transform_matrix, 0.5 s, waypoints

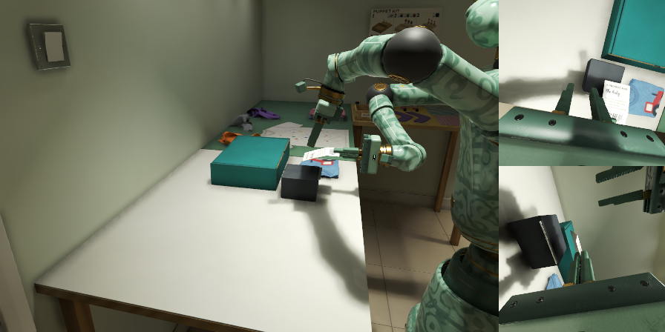R 502 59 921, 98 18 -1, 1 3 100, 0. L 557 172 984, 30 5 -95, 19 -98 1, 30. Base. Camera 338 1076 1266, 39 -85 -37, -91 -42 0
right matrix: -0.180 0.006 0.984 0.502 0.983 0.031 0.180 0.059 -0.030 0.999 -0.011 0.921; gripper: 0.000
left matrix: 0.936 0.188 0.297 0.557 0.182 -0.982 0.050 0.172 0.301 0.007 -0.954 0.984; gripper: 0.030
base: 0.000 0.000 0.000

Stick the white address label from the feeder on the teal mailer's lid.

right matrix: -0.180 -0.004 0.984 0.517 0.983 0.025 0.180 0.025 -0.025 1.000 0.000 0.932
left matrix: 0.936 0.188 0.298 0.557 0.182 -0.982 0.050 0.172 0.302 0.007 -0.953 0.984
